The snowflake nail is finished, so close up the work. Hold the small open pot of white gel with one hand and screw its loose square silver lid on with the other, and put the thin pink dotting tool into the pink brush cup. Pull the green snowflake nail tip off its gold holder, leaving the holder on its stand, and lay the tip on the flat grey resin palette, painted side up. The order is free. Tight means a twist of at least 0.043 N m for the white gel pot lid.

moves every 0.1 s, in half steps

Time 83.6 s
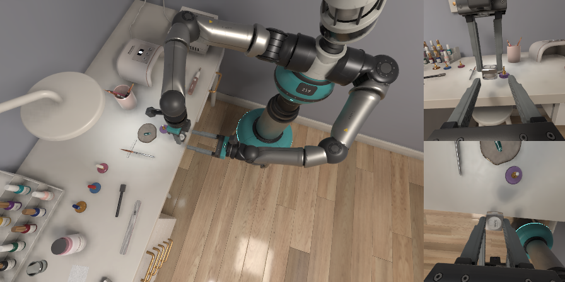C569 R480681323500600500530499595033e487616390 L490680323404505527527500596054e609655303

R456518436 L539482487493500474500
R444522423499502502500e521470405 L534478490491500469500
R442524422e530476394 L531476493491500467500
R443522425497502501500e534500395 L529474492491500467500
R453522439497502501500 L524480494494502472500
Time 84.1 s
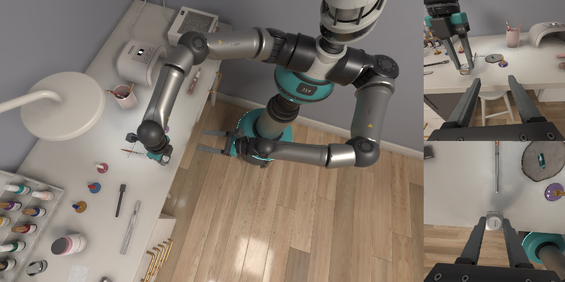C569 R465687303501600501532499595033e494611364 L499674321410535525527500596054e616635295

R471528459e527518429 L517486496495500481500
R484526475500500500500e535502436 L510492495496500488500
R489516483e539492444
R489506489499500502500e530492460 L500498500
R494500493e515496484
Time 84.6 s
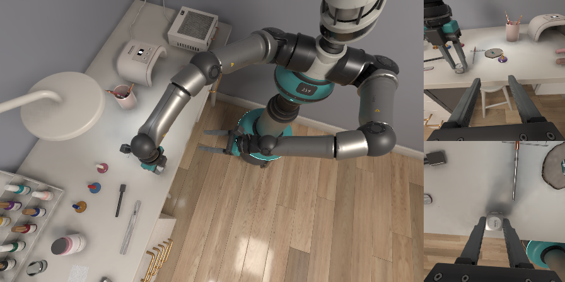C569 R461692298500600501532499595033e502613348 L501673320413542525527500596054e613617298

Re503500497
R499500502
hold
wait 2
R502502501
R502504501
